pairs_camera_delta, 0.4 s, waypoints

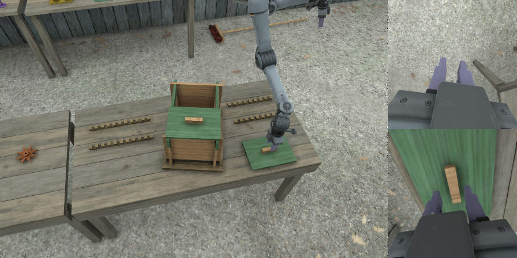R 435 90 1523, -1 57 82, -21 -80 55, 44. L 878 -727 1872, 25 61 75, -30 78 -54, 24. Base. Camera 1390, 0 -57 -82

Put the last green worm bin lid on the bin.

R: position x=+4 y=+27 z=+45 rotation rx=-0.3 ry=+0.1 rz=-0.5 | L: position x=+0 y=+0 z=+0 | base forward=+0 left=+0 turn_left=+0.0
